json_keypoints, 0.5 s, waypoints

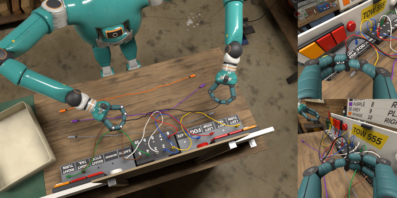R 617 -68 152, 59 73 -34, 80 -59 13, 5, tips 0 -11 128, 12 10 129, -12 10 130. L 659 353 157, 73 -41 -55, -61 -76 -24, 4, tips 0 11 129, 12 -9 130, -12 -11 130. Base. Camera 884 -59 1110, -33 12 -94, 30 95 1
{"right": {"points": [546.5, -155.7, 193.1, 607.4, -60.8, 150.4, 627.1, -75.2, 153.5], "thumb": [0.0, -11.4, 127.7], "index": [11.5, 10.3, 129.4], "middle": [-11.5, 10.2, 129.7]}, "left": {"points": [572.4, 402.2, 223.7, 652.2, 344.2, 154.4, 666.8, 362.2, 160.1], "thumb": [0.0, 10.9, 129.1], "index": [11.5, -9.4, 129.9], "middle": [-11.5, -10.7, 130.2]}, "base": [0.0, 0.0, 0.000]}

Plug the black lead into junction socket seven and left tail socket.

{"right": {"points": [600.9, -42.9, 155.3, 691.6, 36.1, 147.6, 703.4, 20.0, 148.7], "thumb": [0.0, 5.5, 115.6], "index": [11.5, -3.9, 121.3], "middle": [-11.5, -5.1, 120.8]}, "left": {"points": [626.3, 389.9, 169.2, 737.6, 351.6, 144.0, 743.0, 370.6, 146.8], "thumb": [0.0, -7.3, 115.3], "index": [11.5, 5.7, 120.6], "middle": [-11.5, 5.7, 120.1]}, "base": [0.1, 0.2, 0.000]}
